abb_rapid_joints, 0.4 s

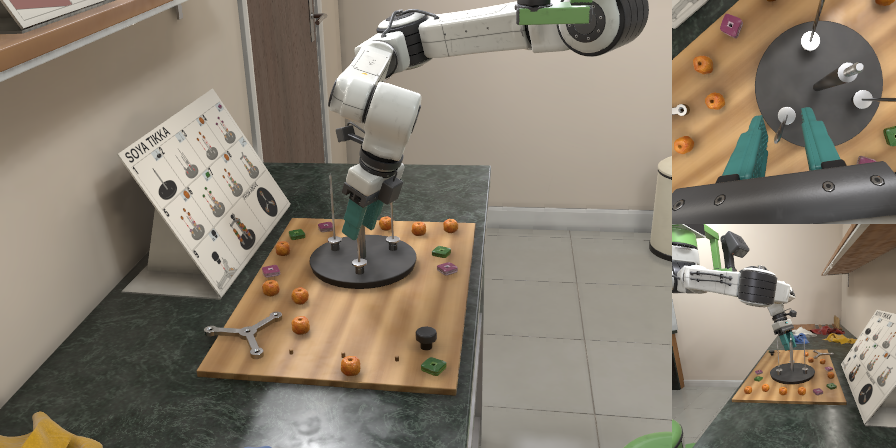R joints 31 81 -98 119 -121 97 116, 713 135 940, 32 -17 -93, -46 -89 0, 38. Torso joints 457. Base. Camera 475 1347 1494, 20 -89 -41, -98 -20 -6
MoveAbsJ [31.0,80.6,-98.1,119.3,-120.9,97.1,116.1], vmax, fine, tool0;
g_MoveTo 37.7;
Set_torso [456.5];
Set_base [0.0,0.0,0.0];

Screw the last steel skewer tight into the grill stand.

MoveAbsJ [30.4,76.9,-105.7,117.7,-130.4,92.7,115.4], vmax, fine, tool0;
Set_base [0.1,0.0,0.0];
